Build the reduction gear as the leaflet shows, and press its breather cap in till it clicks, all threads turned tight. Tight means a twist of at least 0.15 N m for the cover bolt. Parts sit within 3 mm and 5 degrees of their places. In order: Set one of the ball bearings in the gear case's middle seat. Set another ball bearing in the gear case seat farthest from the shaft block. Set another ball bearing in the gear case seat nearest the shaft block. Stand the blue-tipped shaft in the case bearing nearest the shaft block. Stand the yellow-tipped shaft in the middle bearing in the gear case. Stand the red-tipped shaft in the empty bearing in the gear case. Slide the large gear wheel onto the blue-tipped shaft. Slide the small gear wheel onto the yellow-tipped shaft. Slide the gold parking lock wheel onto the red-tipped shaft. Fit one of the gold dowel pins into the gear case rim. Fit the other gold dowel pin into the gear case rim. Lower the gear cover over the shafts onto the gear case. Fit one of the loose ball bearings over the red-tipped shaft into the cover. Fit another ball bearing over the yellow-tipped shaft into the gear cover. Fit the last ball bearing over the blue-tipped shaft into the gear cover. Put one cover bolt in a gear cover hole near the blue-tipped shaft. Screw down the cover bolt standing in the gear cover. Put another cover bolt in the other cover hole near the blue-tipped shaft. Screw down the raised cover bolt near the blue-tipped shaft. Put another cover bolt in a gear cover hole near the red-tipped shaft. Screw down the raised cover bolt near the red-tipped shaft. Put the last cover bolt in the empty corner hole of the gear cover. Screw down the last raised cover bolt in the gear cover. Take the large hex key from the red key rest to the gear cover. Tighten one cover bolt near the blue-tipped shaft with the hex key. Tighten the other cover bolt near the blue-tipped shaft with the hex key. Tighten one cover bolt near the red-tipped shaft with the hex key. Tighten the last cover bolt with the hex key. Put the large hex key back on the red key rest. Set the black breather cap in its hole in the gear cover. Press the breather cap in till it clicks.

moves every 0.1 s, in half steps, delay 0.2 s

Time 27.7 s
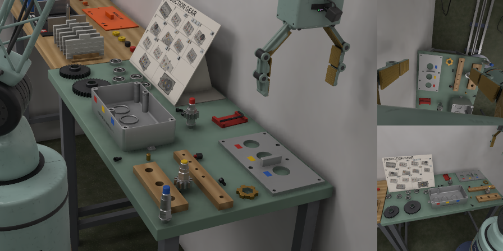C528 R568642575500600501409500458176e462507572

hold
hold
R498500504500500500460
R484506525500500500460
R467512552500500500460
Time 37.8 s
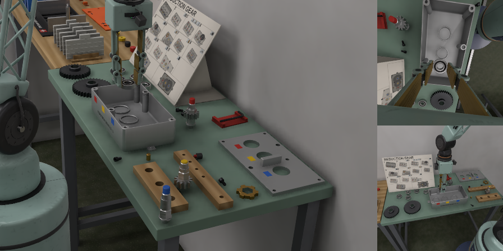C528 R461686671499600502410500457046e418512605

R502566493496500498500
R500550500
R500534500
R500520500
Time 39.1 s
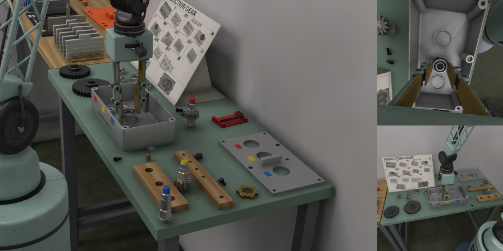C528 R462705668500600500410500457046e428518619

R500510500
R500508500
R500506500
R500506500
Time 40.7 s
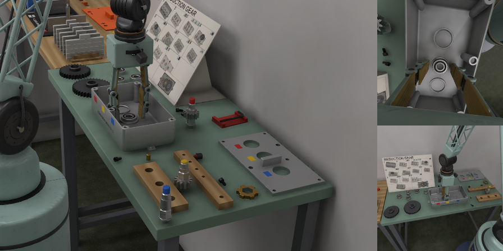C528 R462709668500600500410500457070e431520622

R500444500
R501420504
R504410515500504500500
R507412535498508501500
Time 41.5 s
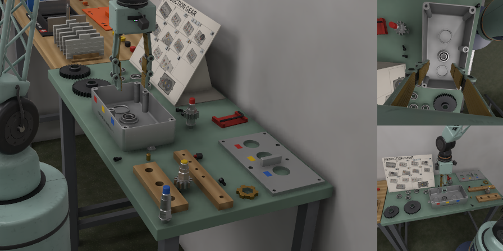C528 R464683675500600500407500463070e419513607

R521498603500520500500
R521512601503520500500
R521532593503520500500
R516556572504518499500
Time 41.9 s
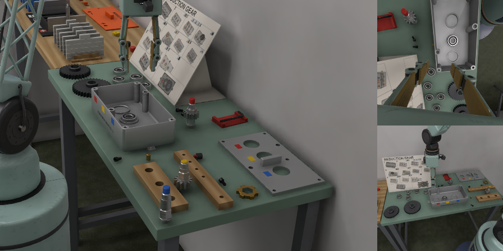C528 R469679699500600498402499479070e425519624

R511576550504512499500
R506576526504506499500
R500566510
R500552500
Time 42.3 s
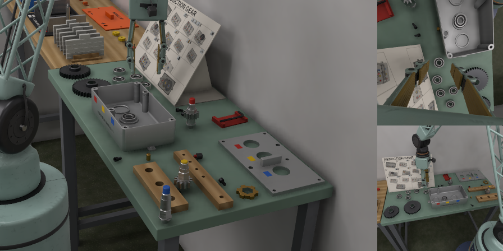C528 R472692712499600498400499490070e432527640

R500536500
R500522500
R500512500
hold
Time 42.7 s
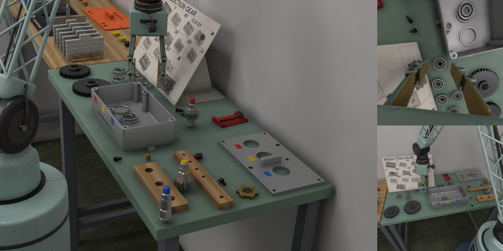C528 R472702713500600499400499491070e434530644

hold
hold
hold
R500514500
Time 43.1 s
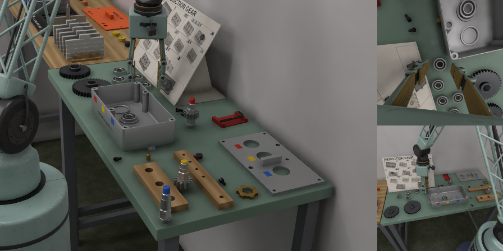C528 R472703713500600499400500491070e434530644

R500528500
R500532500
R500524500
R500516500502502499500
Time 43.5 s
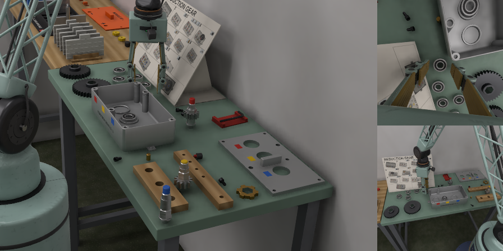C528 R472707713500600499400500491070e435532646

R500510500
hold
hold
hold
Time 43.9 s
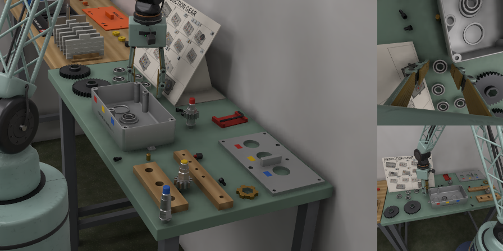C528 R472710713500600500400500491070e437533648

R500500500
hold
R500500500500500500460
R500500500500500500460
R500500500500500500460
R500500500500500500460
R500500500500500500460
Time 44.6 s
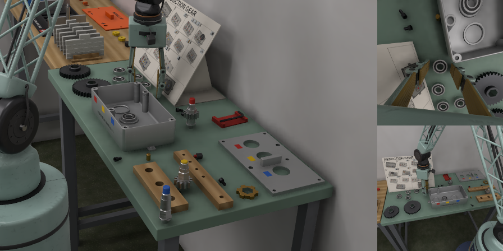C528 R472710713500600500400500491062e437533648

R500500500500500500490
R500486500500500500490
R500464500500500500490
R500436500
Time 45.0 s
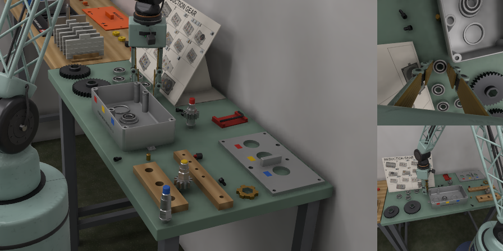C528 R472710713500600500400500491045e436533648

R500414500
R494404492
R487402480
R475420459
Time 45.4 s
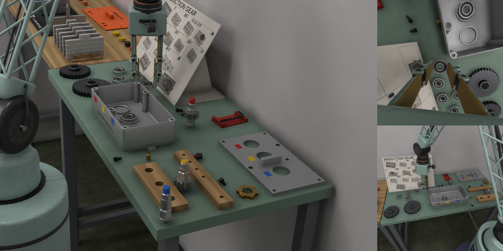C528 R472697713500600501400500491045e432528641

R460450434
R449486420
R446510413
R451536422
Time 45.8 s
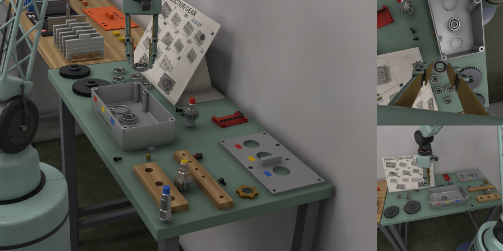C528 R466681705501600501400501491045e423519625

R459560436
R472574456
R484572474
R494560489
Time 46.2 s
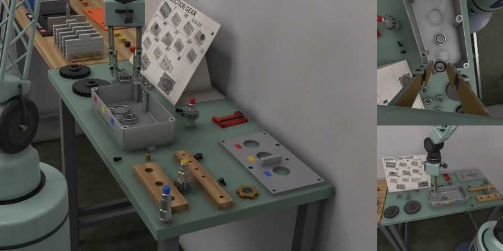C528 R456688688501600501400501492045e418515617

R499546498
R500530500
R500518500
R499508498
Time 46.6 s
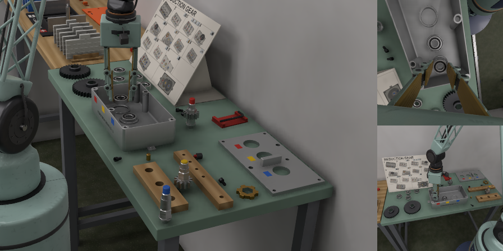C528 R454702684500600500400500491045e423519626

hold
R500500500
hold
hold
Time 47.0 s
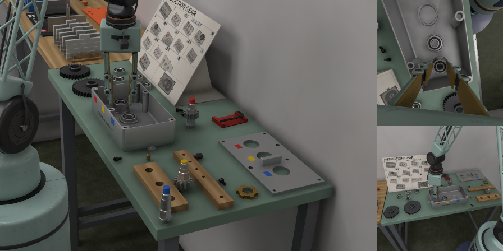C528 R454704684500600500400500491045e424520628

R500500500
R499504498
R499506498
R500508500
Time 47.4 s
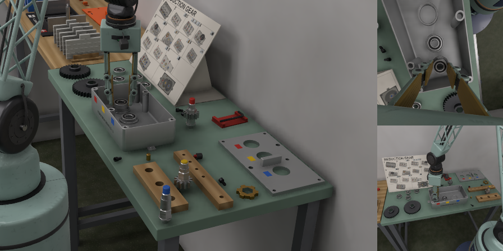C528 R454705684500600500400500491045e424520628

R500508500
R500508500
R500508500
R500508500
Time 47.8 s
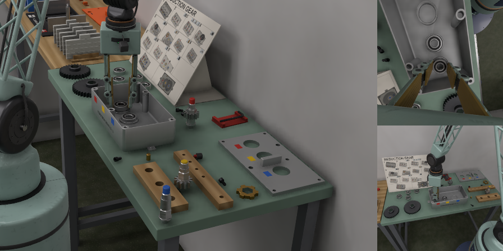C528 R454706684500600500400500491045e425521629

R500506500
R500506500
hold
R500502500
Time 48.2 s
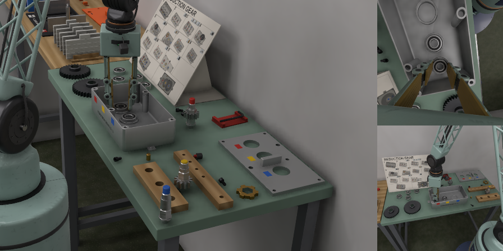C528 R454708684500600500400500491045e426522631

hold
hold
R500500500
hold
hold
hold
R500500500500500500524
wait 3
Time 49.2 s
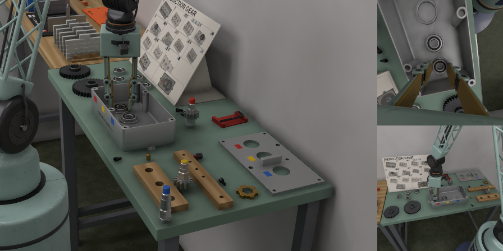C528 R454708684500600500400500491047e426522631

hold
hold
R500492500
R500470500
R498444501
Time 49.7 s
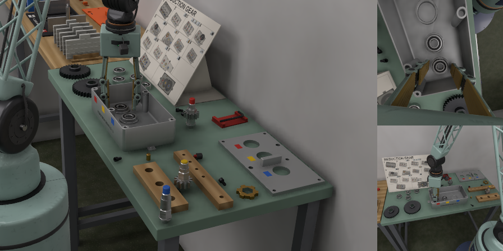C528 R454708684500600500400500491070e426522630

R498418501
R499406508
R497406525498506501500
R494430551498512501500
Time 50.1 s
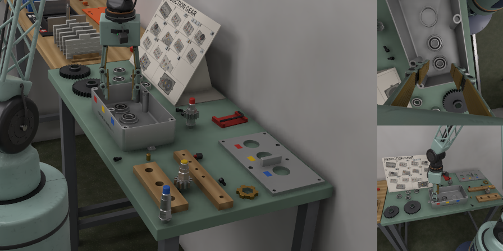C528 R454697684500600500400500491070e421517621

R490472577498518501500
R488512597498522501500
R487536602500526500500
R486542598501526502500
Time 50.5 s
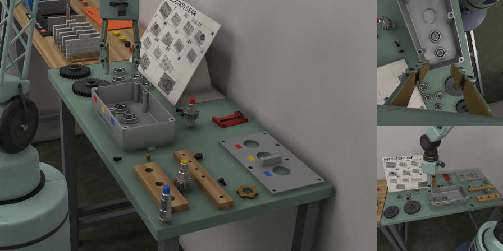C528 R452682694500600500400500500070e416515617

R488546597504528502500
R488548597504528499500
R486544595504526499500
R488542591506524501500
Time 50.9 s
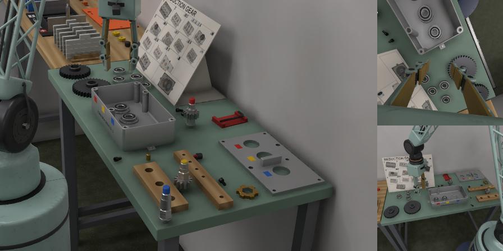C528 R449691718500600498403500523070e420526643

R491538579506520501500
R490530564506514501500
R493524549506508501500
R496516534504506499500
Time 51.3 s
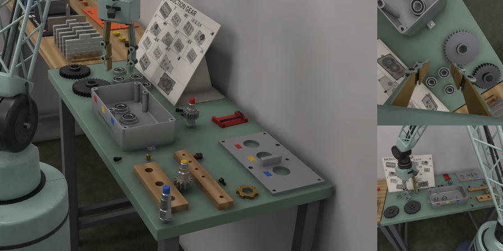C528 R446700737500600498408501538070e421535658

R497510522
R499506511503502500500
R501504504
hold
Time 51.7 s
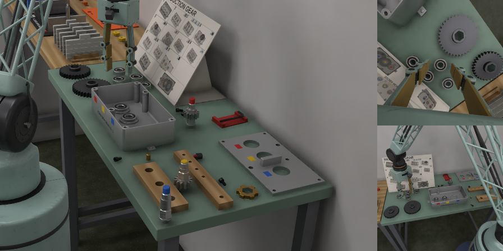C528 R445703743500600499409501542070e421538662

hold
R499514498
R499528498
R498532501
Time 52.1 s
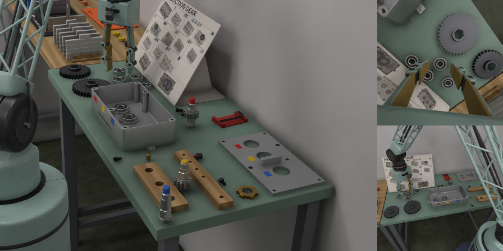C528 R446703744500600500409500542070e421538662

R498524501
R500516500
R502510499
hold
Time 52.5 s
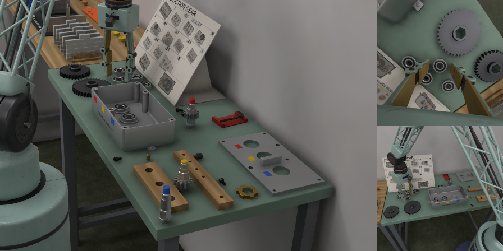C528 R445709744500600499409500542070e422540665

hold
hold
R500500500500500500460
R500500500500500500460
R500500500500500500460
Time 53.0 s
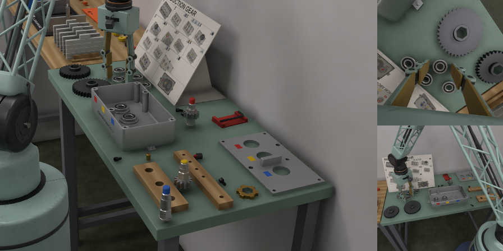C528 R445710743500600500409500542070e422540665

R500500500500500500460
R498500501500500500460
R498500501500500500490
R500488500500500500490
